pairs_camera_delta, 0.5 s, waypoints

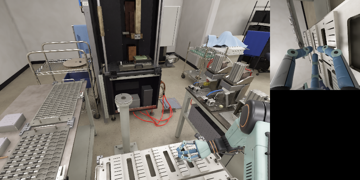R 248 345 714, -89 33 30, 31 94 -10, 16, tips 0 -16 146, 14 8 146, -13 8 147. Base. Camera 1550, 0 -84 -54

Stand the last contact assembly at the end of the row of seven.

position x=-2 y=-3 z=+10 rotation rx=+6.3 ry=-31.3 rz=-29.5 grip=+1 thumb thumb_x=+0 thumb_y=+0 thumb_z=+0 index index_x=+0 index_y=+0 index_z=+0 middle middle_x=+0 middle_y=+0 middle_z=+0 | base forward=+0 left=+0 turn_left=+0.0
